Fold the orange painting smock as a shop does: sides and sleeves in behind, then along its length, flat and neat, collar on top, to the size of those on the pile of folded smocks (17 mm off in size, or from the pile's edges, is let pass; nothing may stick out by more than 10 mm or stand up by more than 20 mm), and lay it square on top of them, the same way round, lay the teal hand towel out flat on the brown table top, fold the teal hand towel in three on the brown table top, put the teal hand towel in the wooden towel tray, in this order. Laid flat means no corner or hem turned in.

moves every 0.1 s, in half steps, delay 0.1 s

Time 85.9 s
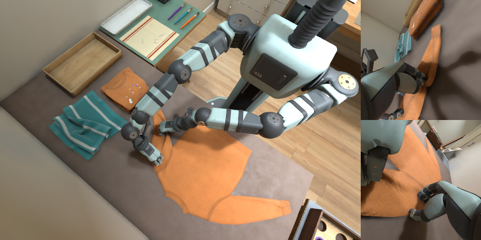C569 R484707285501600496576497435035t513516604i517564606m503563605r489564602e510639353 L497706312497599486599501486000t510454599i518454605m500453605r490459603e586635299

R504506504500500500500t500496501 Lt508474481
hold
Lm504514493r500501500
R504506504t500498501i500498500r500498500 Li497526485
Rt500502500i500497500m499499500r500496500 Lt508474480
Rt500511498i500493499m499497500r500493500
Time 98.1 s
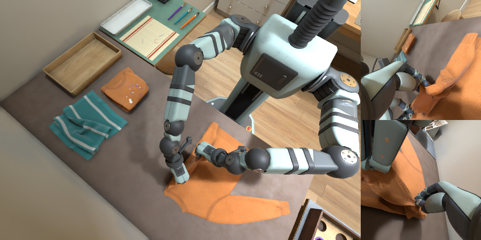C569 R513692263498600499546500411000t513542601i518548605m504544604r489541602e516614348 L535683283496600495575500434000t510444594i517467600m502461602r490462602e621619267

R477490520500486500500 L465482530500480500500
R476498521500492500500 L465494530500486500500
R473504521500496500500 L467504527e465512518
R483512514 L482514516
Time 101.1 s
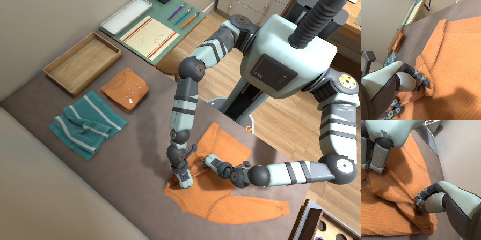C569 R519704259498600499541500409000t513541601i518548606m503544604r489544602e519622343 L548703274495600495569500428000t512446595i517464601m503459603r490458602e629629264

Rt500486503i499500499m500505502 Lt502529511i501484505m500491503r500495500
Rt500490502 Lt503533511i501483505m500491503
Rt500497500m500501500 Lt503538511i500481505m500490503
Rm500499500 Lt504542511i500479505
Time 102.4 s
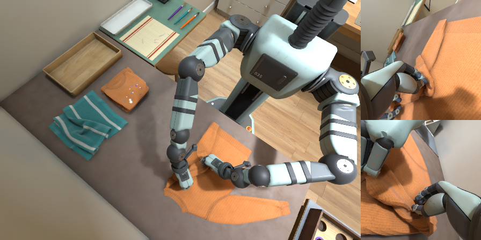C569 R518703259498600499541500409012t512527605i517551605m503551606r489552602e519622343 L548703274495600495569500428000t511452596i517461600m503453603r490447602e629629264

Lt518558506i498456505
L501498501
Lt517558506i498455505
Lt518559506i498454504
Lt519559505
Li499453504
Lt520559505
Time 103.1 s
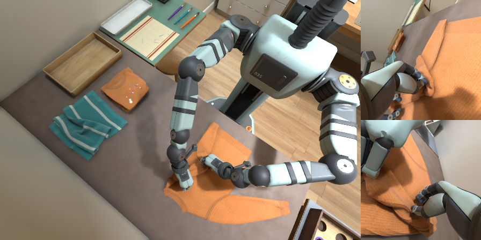C569 R519703259498600499541500409017t512525605i517554605m503554606r489555603e519622343 L548703274495600495569500428000t511452596i517461601m503451603r490446602e629629264

Li499452504
hold
hold
Lt521559504
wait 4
Li500451503
hold
hold
Lt521558504i500452503
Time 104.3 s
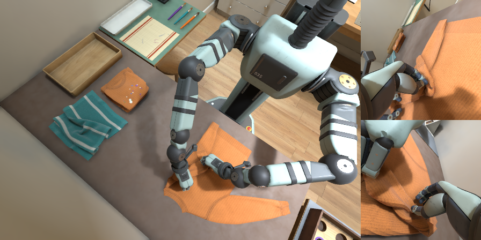C569 R519703259498600499541500409017t512525605i517554605m503554606r489555603e519622343 L548703274495600495569500428000t511453597i517462601m503447605r490446602e629629264

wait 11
Li500451504
hold
Li500451503
hold
Li500451503
Li500452503
hold
hold
hold
hold
hold
hold
hold
hold
hold
hold
Rt500499500i500501500m500501500r500501500 Lt522556504i500454504m500501500r500501500
Rt500497500i500503500m500503500r500503500 Lt521560503i500451503m500498500r500498500
Li500450502m500497500r500497500
hold
hold
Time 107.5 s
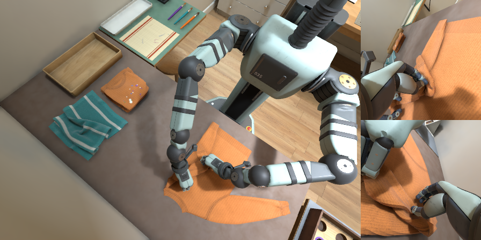C569 R519703259498600499541500409021t512523605i517557605m503556606r489557603e519622343 L548703274495600495569500428000t510454598i517463600m503445605r490444602e629629264

Li500450503
hold
hold
hold
Li500449503
hold
hold
hold
Li499448503
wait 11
Li500448502
hold
Li500448503
hold
hold
hold
hold
hold
hold
hold
hold
hold
hold
Li500448503
hold
hold
Li500449503
hold
hold
hold
hold
hold
Li500450503
hold
hold
Rt500499500m500501500 Lt522556503i501453504m500503500r500503500
R501496504t500497500i500503500m500503500r500503500 Lt522559502i500450503m500499501r500499500
L501496501t521562501m500496501r500496500
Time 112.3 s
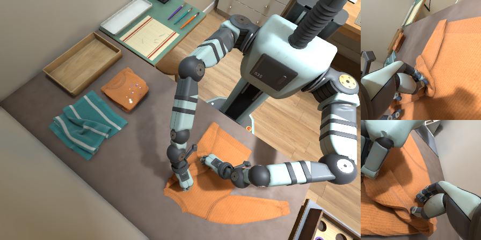C569 R519703259498600499541500409023t512522605i517557605m503557606r489558603e519622343 L548703274495600495569500428000t510455598i517463601m503445605r490444602e629629264

Ri500502500 Lm500495500
R501498501 Lr500497500
Lt516540498i500465500
Lt491486501i501511500
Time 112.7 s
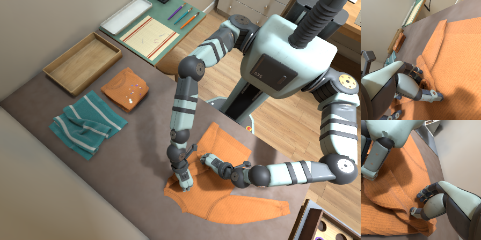C569 R519703259498600499541500409028t512520605i517560605m503559606r489561603e519622343 L548703274495600495569500428070t529511602i517416605m503440605r490440602e629629264

Lt485472503i501522501
Lt487475501i500520500
Lt493486499
Lt497498499m500503500r500501500
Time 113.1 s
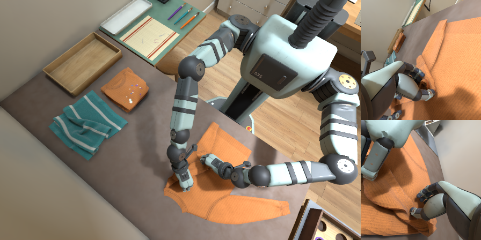C569 R519703259498600499541500409028t512520605i517560605m503560606r489561603e519622343 L548703274495600495569500428034t515485605i518438605m503440605r490440602e629629264

Lt500481495i500513497m501510498r500505500
Rt500499500i500501500m500501499 Lt502474492i500517496m501512497r500506500
Rt500496500i500503500m500503499r500503500 Lt501482495i500510497m500506498r500503500
Rm500503500 Lt499504502i500495502m500494501r500497500
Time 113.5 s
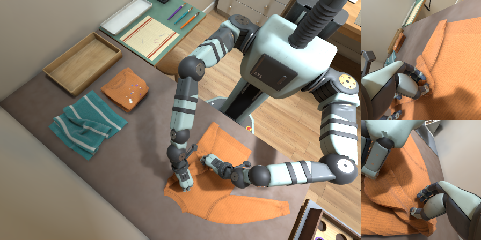C569 R519703259498600499541500409028t512519605i517560605m503560605r489561603e519622343 L548703274495600495569500428002t514466600i517452602m504450603r490444602e629629264

Lt498518505i500486503m500488502r500493500
Lt498519504i500487503m500489502r500493500
hold
hold
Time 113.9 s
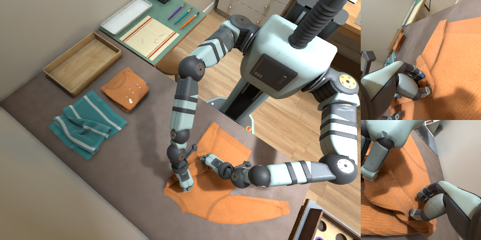C569 R519703259498600499541500409034t512516605i517563605m503562605r489563603e519622343 L548703274495600495569500428029t513481604i517439605m504439605r490438602e629629264

hold
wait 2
R500496503 L501498504
hold
L501496501
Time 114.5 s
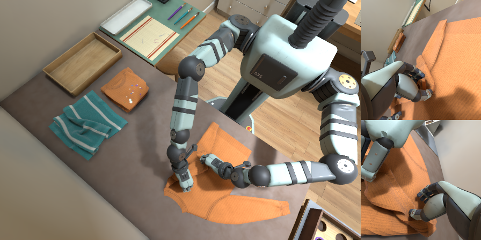C569 R519703259498600499541500409034t512516605i517563605m503563606r489563603e519622343 L548703274495600495569500428034t512484604i517438606m504438605r490437602e629629264

hold
hold
hold
R503490503 L500490503
R503480503m500501500 L500480503i500499500m500499500
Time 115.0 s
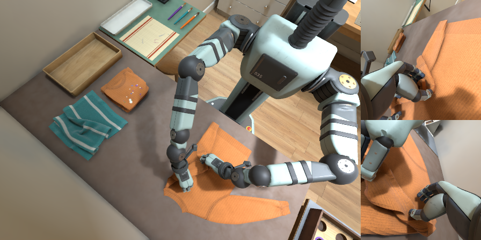C569 R518703259498600499541500409034t512516605i517563605m503563606r489563603e519622343 L548702274495600495569500428034t512484604i517438606m504438605r490437602e629629263

R501466504 L503466503
R500454506500502500500t500499500i500501500 L503454503t500501500m500499500r500499500
R499440510500504500500 L504442499501498499500
R496434521500508500500 L510436490503496497500
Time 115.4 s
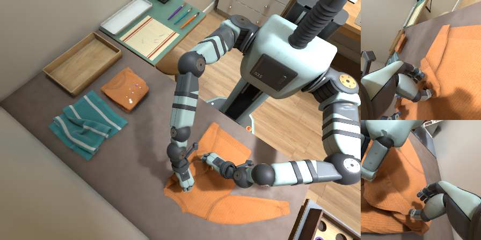C569 R519696259498600499540500408035t512516605i517563605m503563606r489563603e518617345 L548696274494600495569500428035t512484604i517437606m504437605r490437602e630625263

R489440542500518500500 L520444477504490496500
R484452561501526499500 L528456466504486493500
R481464569500528497500 L533468462504484493500
R481474572500528497500e466470565 L534478458504484496500e524498496
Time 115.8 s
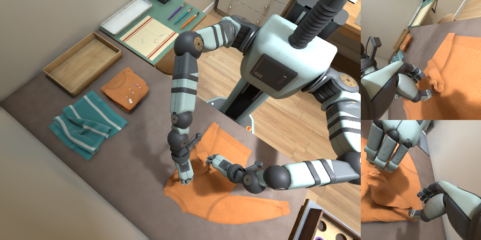C569 R516682269499600499526500403036t512515605i518564605m503563606r489564603e512601358 L552683268499600498575500434036t512485604i517437606m504437605r489436602e635617263

R481484572501530499500 L533490453501486499500
R483490571500530500500 L533496451501486499500
R484494572500528500500 L533498448500486500500
R484494572500528500500 L533498445500486500500
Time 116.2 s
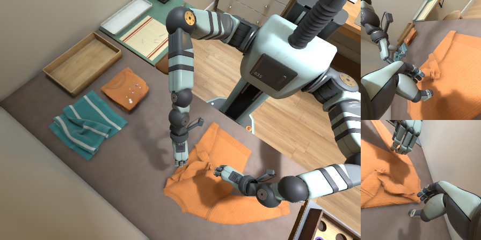C569 R513680282500600499506499400036t512515605i518564605m503563606r489564603e507597369 L559681259500600500581500441036t512485604i517437606m504437605r489436602e640617262

R484496572501530501500 L531498441500488500500
R484496572501530501500 L530498439500488500500
R486496571501528499500 L528500438500488500500
R487498566500526500500 L526500441500488500500
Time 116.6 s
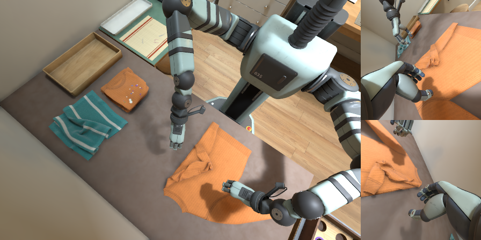C569 R510679298499600499484499401036t512515605i518564605m503563606r489564603e505593382 L565681246500600500586500450036t512485604i517437606m504437605r489436602e644617262

R490500555500522500500 L520498449497492500500
R493498544500518500500e493504530 L517498458497494500500
R496498533501512501500 L513498470500496500500
R497498523501508501500 L509500483500496500500
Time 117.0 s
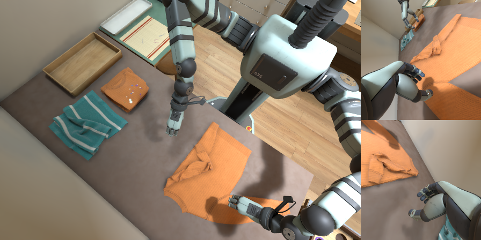C569 R508678310500600499468499405036t512515605i518564605m503563606r489564603e503593392 L570681234500600500590500456036t512485604i517437606m504437605r489436602e642616262

L506500492
hold
R501500501
hold
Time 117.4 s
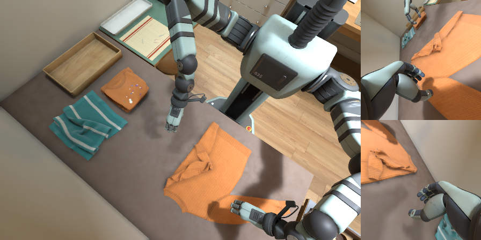C569 R507678313499600500464499407036t512515605i518564605m503563606r489564603e503592394 L571681231500600500590500457036t512485604i517437606m504437605r489436602e641616262

hold
hold
hold
R503498500
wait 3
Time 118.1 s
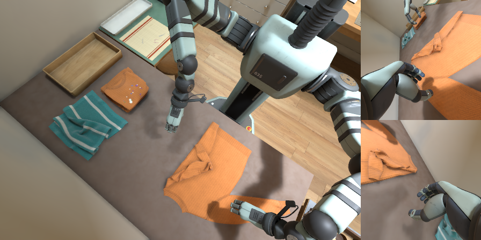C569 R507678313499600500464499407036t512515605i518564605m503563606r489564603e503592393 L571681231500600500590500457036t512485604i517437606m504437605r489436602e641616262

L499500510500498500500
L494500517500494500500i500499500m500499500r500499500
L490498527501490501500e516516496
L487498535501486501500t501501500i500498500m500498500
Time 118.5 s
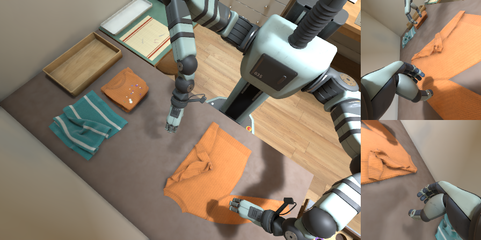C569 R507678313499600500464499407036t512515605i518564605m503563606r489564603e503592393 L570681233500600500592500460036t512485604i517436606m503436605r489436602e643616262

L480500545500480500500m500499500r500499500
L474498556499478501500t500502500m500499500r500499500
L472498562500476503500i500499500m500499500
L470502564500474503500t500502500i500499500r500498500
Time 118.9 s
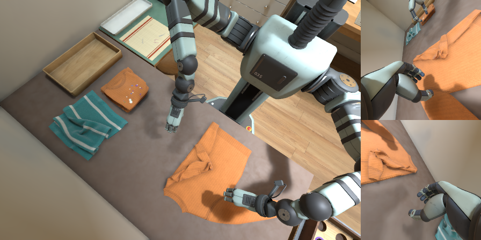C569 R507678313499600500464499407036t512515605i518564605m503563606r489564603e503593394 L565681244499600500597501474039t513486604i517435606m503435605r489435602e649620261

L469504565500472503500t500502500i500498500m500498500
L469504565501472501500
L467504564501474501500t500502500i500498500m500498500r500498500e482512499
L467506564501474501500e469512500
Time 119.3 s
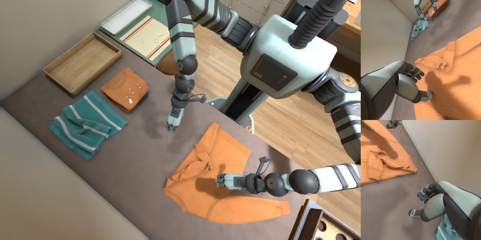C569 R507678313499600500464499407036t512515605i518564605m503563606r489564603e503593393 L558682257498600500600502495042t512488604i518433606m503433605r489433602e651622260

L466508565500472503500t500502500i500498500m500498500r500498500e462506501
L466508565499472501500m500499500e455506503
L466508565500474500500t500502500i500498500m500498500r500498500
L464510564501474501500
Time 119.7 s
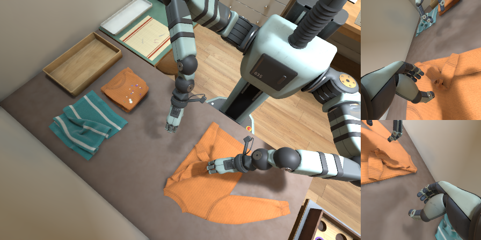C569 R507678313499600500464499407036t512515605i518564605m503563606r489564603e503593393 L550684272497600500599503515046t512490604i518431606m503431605r489431602e643623261

L464518564500472500500t500502500i500498500m500498500r500498500
L464524561500474500500
L469536554500478500500
L474548545500480500500
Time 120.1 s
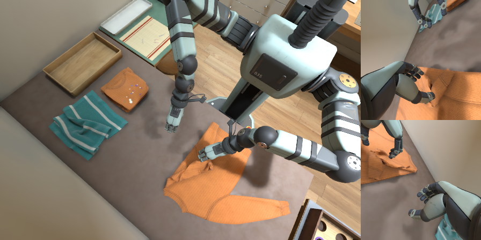C569 R507678313499600500464499407036t512515605i518564605m503563606r489564603e503592393 L542688285497600499594504534049t512492604i518429606m503430605r489429602e627623264

L479546535500484500500e446530522
L484538527500488500500e459530518
L490526518500492500500
L494516511500496500500
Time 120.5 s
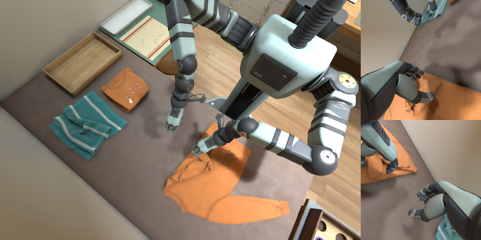C569 R507679313499600500464499407036t512515605i518564605m503563606r489564603e503592393 L537699293497600499589503545050t512492604i518429606m503429605r489429602e614629270

hold
L503500503
hold
hold
hold
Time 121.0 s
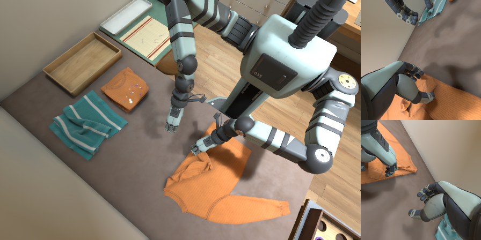C569 R507678313499600500464499407036t512515605i518564605m503563606r489564603e503592393 L536699293497600499589503546050t512492604i518429606m503429605r489429602e613630271

hold
hold
L504498499
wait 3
L503502500
L501506499i500501500r500501500
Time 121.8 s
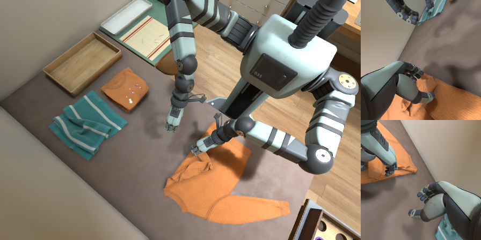C569 R507678313499600500464499407036t512515605i518564605m503563606r489564603e503592393 L537699293497600499589503546050t512492604i518429606m503429605r489429602e614630270

L503512497499498501500
L506516497t500499500m500501500
L506518497
L506516497
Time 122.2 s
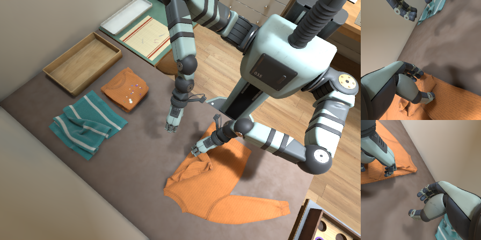C569 R507678313499600500464499407036t512515605i518564605m503563606r489564603e503592393 L537702292497600498589504546049t512492604i518430606m503430605r489430602e614631270

L504512499
L503506500
L503502500
hold
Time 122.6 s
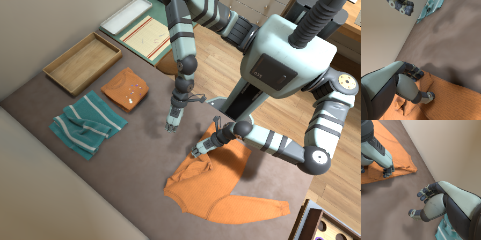C569 R507678313499600500464499407036t512515605i518564605m503563606r489564603e503592393 L537705292497600498589504546048t512491604i518430606m503430605r489430602e614633270

hold
Lt500498500i500501500m500502500r500502500
Lt500497500m500501500r500504500
Lt501489499i500506499m500503499r500506500
Lt501481498i500510499m500505499
Lt501479496i500512498m500507499r500504500
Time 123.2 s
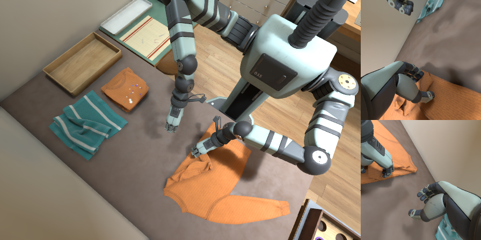C569 R507678313499600500464499407036t512515605i518564605m503563606r489564603e503592393 L537705292497600498589504546044t513488604i518432605m503432605r489433602e614633270

Lt501483496i500510498m500508499r500505500
Lt501492498i500507499m500507499r500507500
Lt500500501i500502500m500505500r500507500
Lt499504502i500500501r500506500
